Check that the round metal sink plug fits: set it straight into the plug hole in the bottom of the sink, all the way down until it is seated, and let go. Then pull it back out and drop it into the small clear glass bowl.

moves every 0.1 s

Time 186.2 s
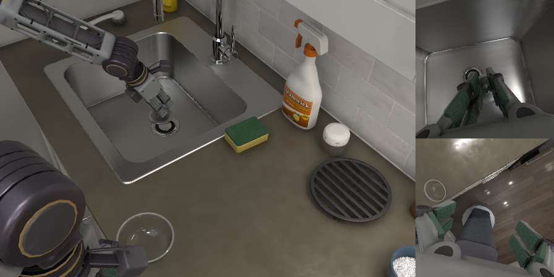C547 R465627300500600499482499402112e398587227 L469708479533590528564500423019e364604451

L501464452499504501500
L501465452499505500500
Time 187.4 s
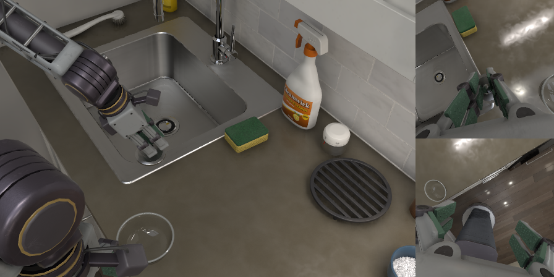C547 R465626300500600499482499402112e398587227 L472678414540590516535501406019e361594443

L498491441499513500500e522503501
L498492442499512500500e525501499
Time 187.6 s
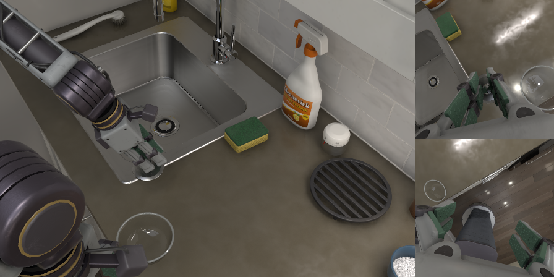C547 R465627299500600499482499402112e398587227 L472676402541591512526501404019e365594443

L498496442499511500500e530499495
L499501442499511500500e534495491
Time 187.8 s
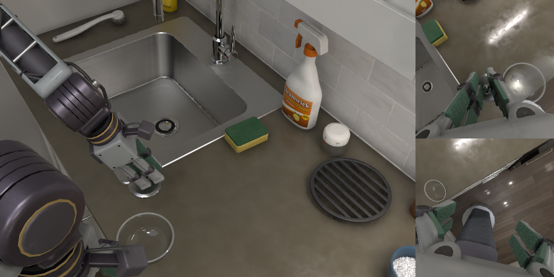C547 R465627300500600499482499402112e398587227 L472675390541591509519501402019e371593442

L499506446499509500500e535492486
L499509452499507500500e533490483
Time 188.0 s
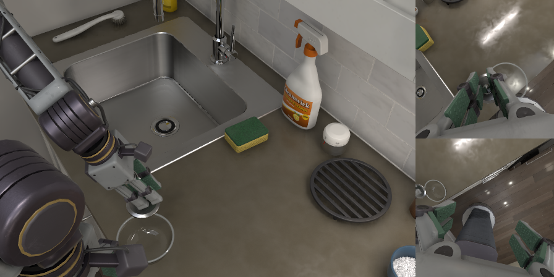C547 R465626300500600499482499402112e398587227 L472676379542591506512501401019e378591439

L498509464499505500500
L499505478
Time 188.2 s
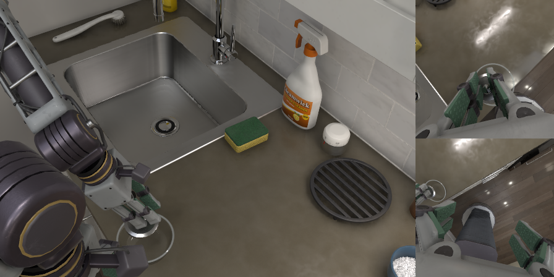C547 R466627299500600499482499402112e398587227 L472679370542591505509501400019e383589435

L499502490
L499500496499501499500
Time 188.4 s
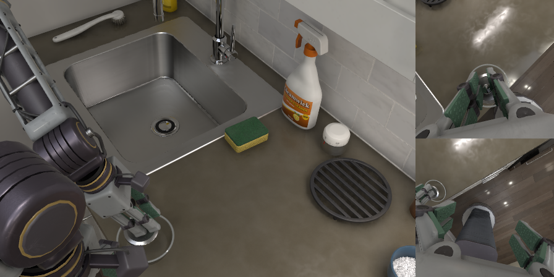C547 R465627299500600499482499402112e398587227 L472679368542591504508501400019e385588434

hold
L499498500
